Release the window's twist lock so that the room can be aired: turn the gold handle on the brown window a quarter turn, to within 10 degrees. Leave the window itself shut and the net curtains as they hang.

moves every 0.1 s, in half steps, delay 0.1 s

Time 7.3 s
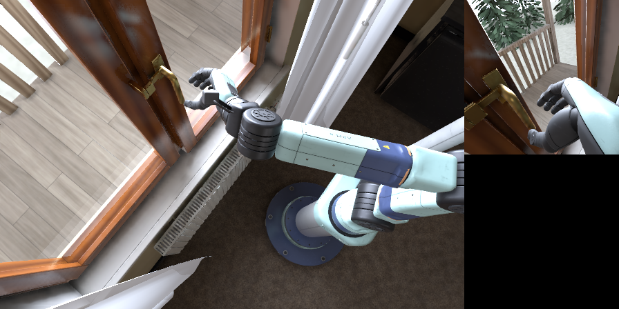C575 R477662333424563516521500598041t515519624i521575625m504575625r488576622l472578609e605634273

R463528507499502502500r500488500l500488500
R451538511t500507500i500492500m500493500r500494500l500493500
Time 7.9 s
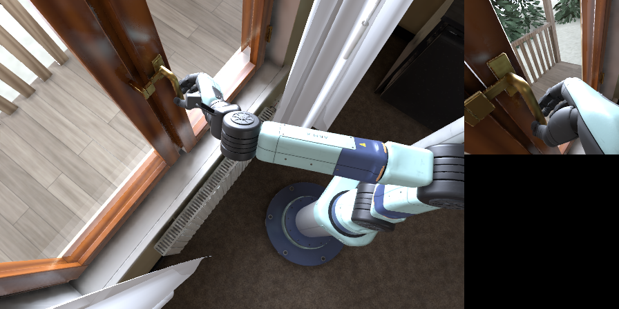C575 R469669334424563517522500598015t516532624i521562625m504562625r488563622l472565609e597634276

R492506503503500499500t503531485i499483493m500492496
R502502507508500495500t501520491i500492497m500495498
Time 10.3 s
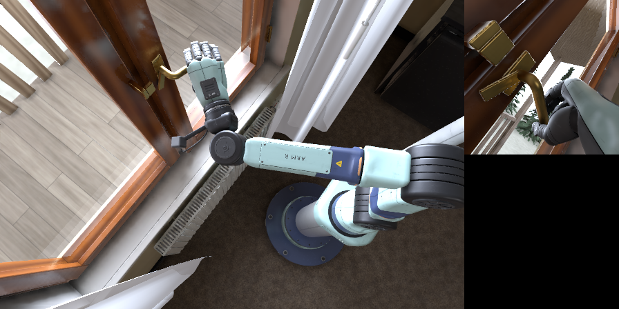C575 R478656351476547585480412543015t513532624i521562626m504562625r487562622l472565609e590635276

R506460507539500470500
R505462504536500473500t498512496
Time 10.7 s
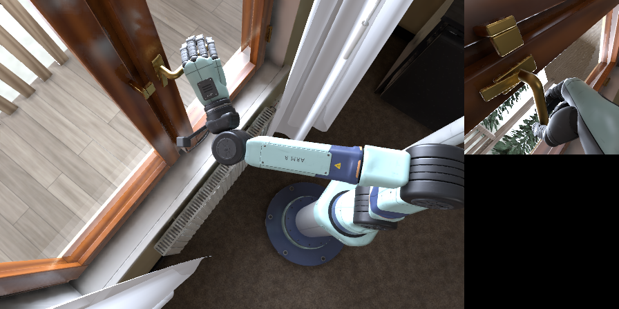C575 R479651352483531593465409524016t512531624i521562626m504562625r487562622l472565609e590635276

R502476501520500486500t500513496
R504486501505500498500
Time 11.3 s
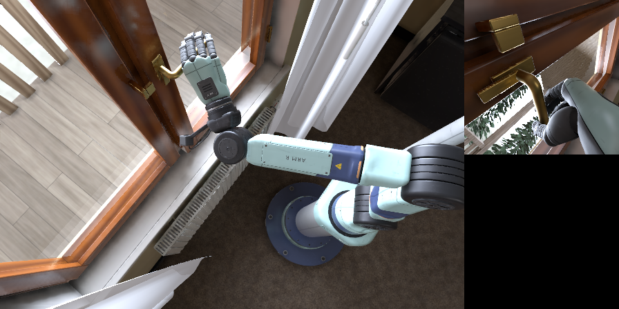C575 R479649353484526595461410518013t514534624i521562626m504562625r487562622l472565609e591635276

R500498500
hold
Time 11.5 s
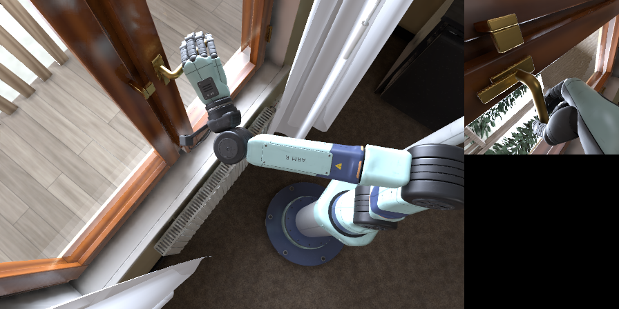C575 R479649353484527595462409519012t514534624i521562626m504562625r487562622l472565609e591635276

Rt500508498
R500500500495500502500t500495499i500511500m500512500r501511500l500510500
R500506500489500506500t500479500i500523500m500519500r501521500l500522500
R501508498488500508500t500463500i500532500m500531500r500530500l500526498
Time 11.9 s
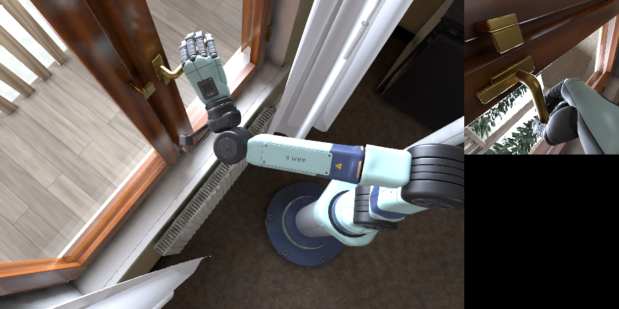C575 R479649353484527595463409519017t514533624i521565626m504565626r487565622l472567610e591635276

Rt501466500i500525499m500524500r500521500l500520496
R502502490t501481500m500516499r500515499l501510497
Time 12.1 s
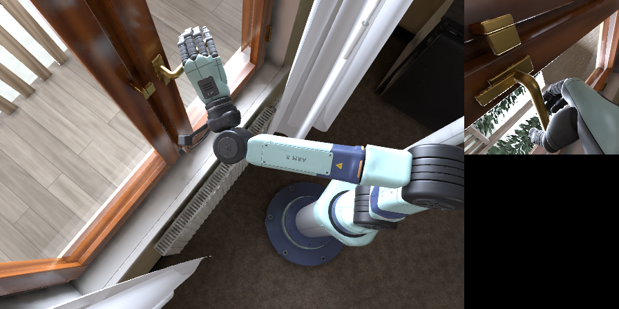C575 R479649353483530594465409522055t514514624i521585627m504583626r488584622l472586610e591635276

R503496480l500505498
R507488460l500504498
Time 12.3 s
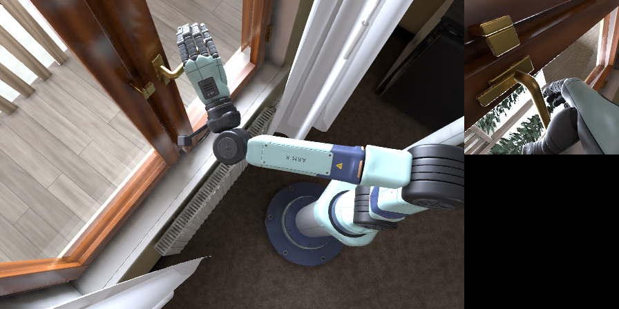C575 R479650352483531594466409524086t515496624i521597625m504596626r488595622l472595607e591635276

R512480436l500502499
R516470410
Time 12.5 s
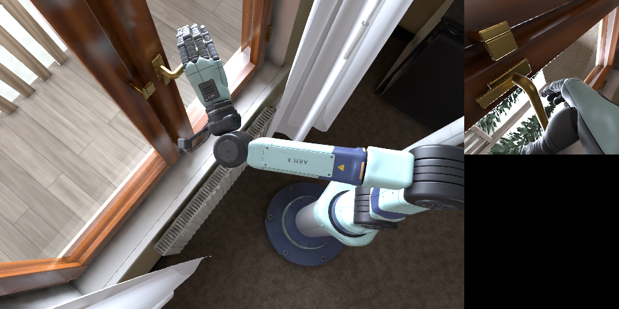C575 R480649350483531593466409524088t515495624i521598625m504598625r488598621l473596607e592634276

R520464388
R521460384
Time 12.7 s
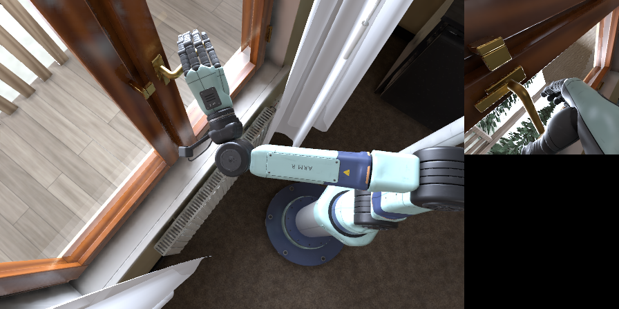C575 R481647344483531593466409524088t515495624i521598625m504598625r488599621l473597606e594634275

R522464388
R518468408
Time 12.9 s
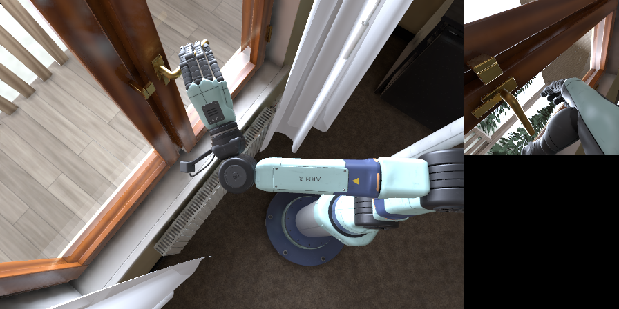C575 R483644334482531593466409524088t515495624i521598625m504598625r488599621l473597606e598634274

R514476430
R508484456
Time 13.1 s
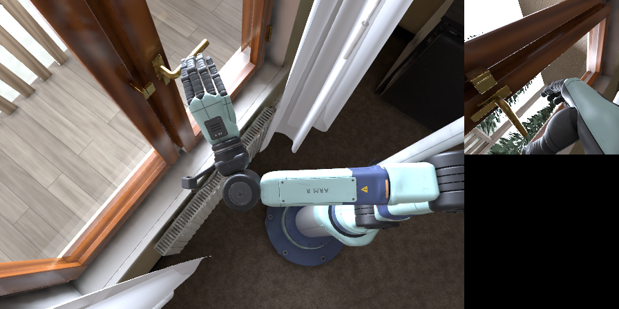C575 R484641326482531593466409524088t515495624i521598625m504598625r488599621l473597606e600634274

hold
hold
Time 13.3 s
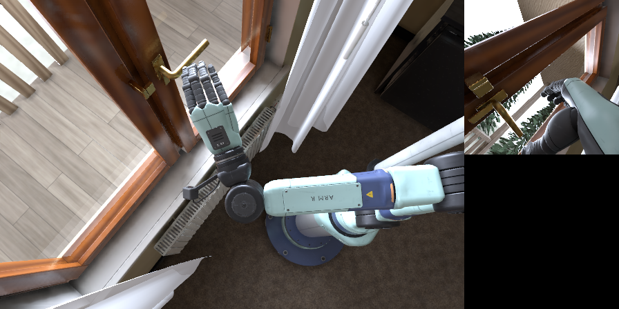C575 R485639321483531593466409524088t515495624i521598625m504598625r488599621l473597606e601634273

R501500498
hold
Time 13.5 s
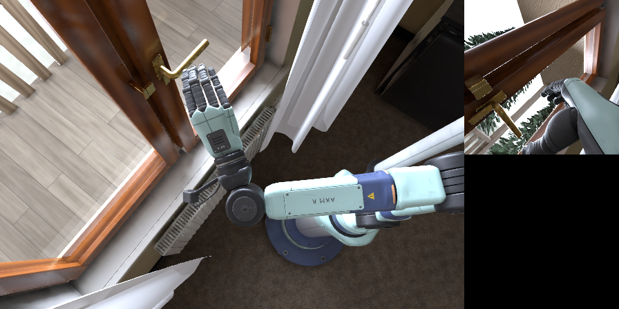C575 R485639320483531593466409524088t515495624i521598625m504598625r488599621l473597606e601634273

hold
hold
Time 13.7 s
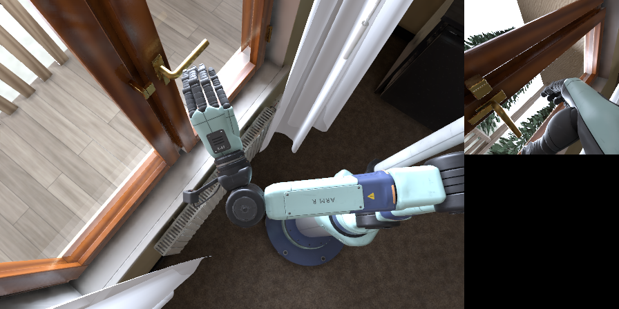C575 R485639320483531593466409524088t515495624i521598625m504598625r488599621l473597606e601634273

hold
hold
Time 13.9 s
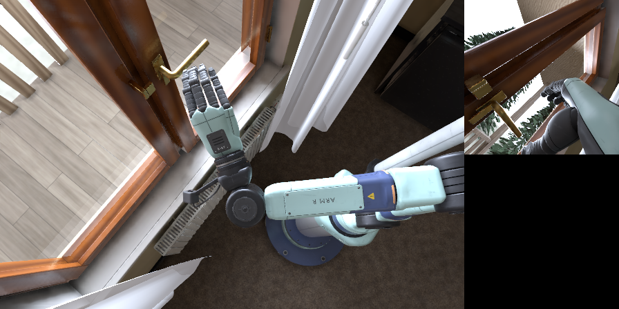C575 R485639320483531593466409524088t515495624i521598625m504598625r488599621l473597606e601634273

hold
hold
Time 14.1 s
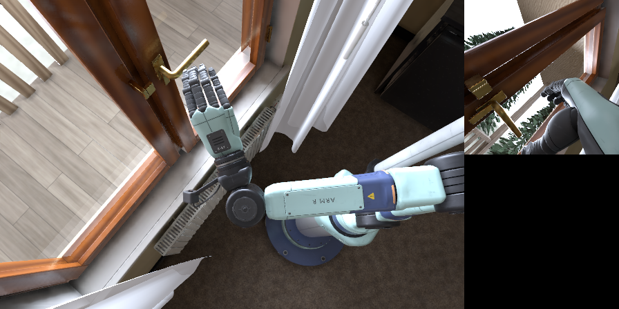C575 R485639320483531593466409524088t515495624i521598625m504598625r488599621l473597606e601634273

hold
hold
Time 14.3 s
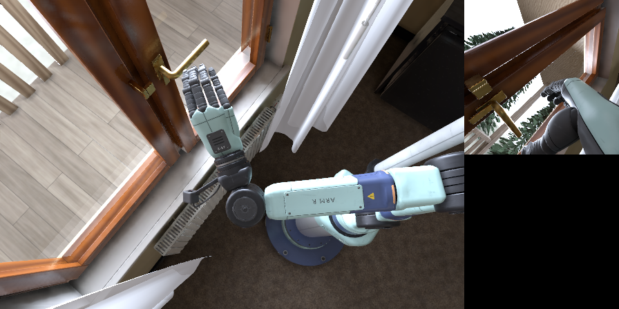C575 R485639320483531593466409524088t515495624i521598625m504598625r488599621l473597606e601634273

done
